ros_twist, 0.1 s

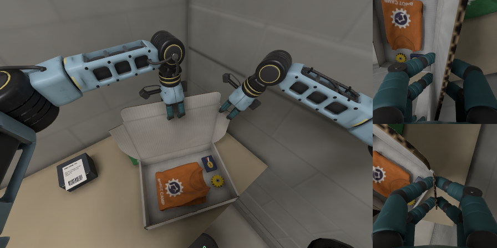R 514 -174 295, 26 28 -93, 74 -67 1, 0, tips 18 -6 131, 19 6 130, -19 8 131, -19 -4 131. L 494 22 313, 0 0 -100, 95 32 0, 0, tips 18 8 130, 19 -5 130, -19 -8 130, -19 4 130. Base. Head -3 49. Camera 132 -5 677, 66 -3 -75, -5 -100 0

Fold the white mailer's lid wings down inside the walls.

right_twist: {linear: {x: -0.007, y: 0.014, z: 0.000}, angular: {x: 0.00, y: -0.01, z: -0.45}}
right_gripper: {position: 0.000}
right_thumb: {thumb_x: 0.000, thumb_y: 0.000, thumb_z: 0.000}
right_index: {index_x: 0.000, index_y: 0.000, index_z: 0.000}
right_middle: {middle_x: 0.000, middle_y: 0.000, middle_z: 0.000}
right_ring: {ring_x: 0.000, ring_y: 0.000, ring_z: 0.000}
left_twist: {linear: {x: 0.000, y: 0.000, z: 0.000}, angular: {x: 0.00, y: 0.00, z: 0.00}}
left_gripper: {position: 0.000}
left_thumb: {thumb_x: 0.000, thumb_y: 0.000, thumb_z: 0.000}
left_index: {index_x: 0.000, index_y: 0.000, index_z: 0.000}
left_middle: {middle_x: 0.000, middle_y: 0.000, middle_z: 0.000}
left_ring: {ring_x: 0.000, ring_y: 0.000, ring_z: 0.000}
cmd_vel: {linear: {x: 0.000, y: 0.000}, angular: {z: 0.00}}
head: {pan: 0.00, tilt: 0.00}
